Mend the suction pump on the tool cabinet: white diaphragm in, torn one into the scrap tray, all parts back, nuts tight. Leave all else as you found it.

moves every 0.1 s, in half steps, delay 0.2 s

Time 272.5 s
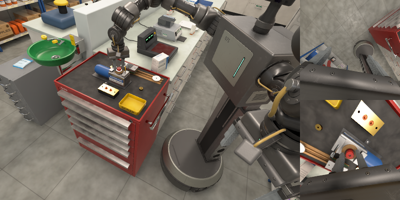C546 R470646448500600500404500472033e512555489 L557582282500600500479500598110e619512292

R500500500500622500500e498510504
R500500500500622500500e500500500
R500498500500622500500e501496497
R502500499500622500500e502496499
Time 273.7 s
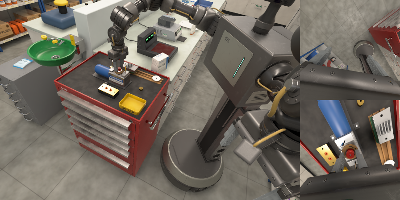C546 R470646448500600500570500572033e511559490 L556582282500600500479500598110e619512292

R500498500500622500500e499502498
R501500502500622500500e501496497
R500498500500622500500e501496497
R502500499500622500500e500500500
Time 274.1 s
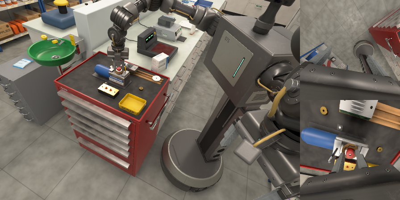C546 R470646448500600500599500483033e511559490 L556582282500600500479500598110e619512292

R500502500500622500500e499506503
R500500500500622500500e500500500
R501500502500604500500
R500498500500560500500e501498502
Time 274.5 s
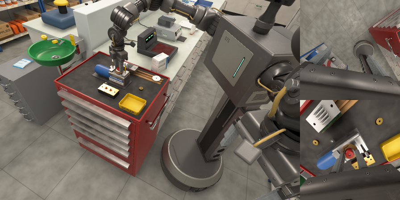C546 R470646448500600500550500414033e511560490 L556582282500600500479500598110e619512292

hold
R500500500500502500500
hold
hold
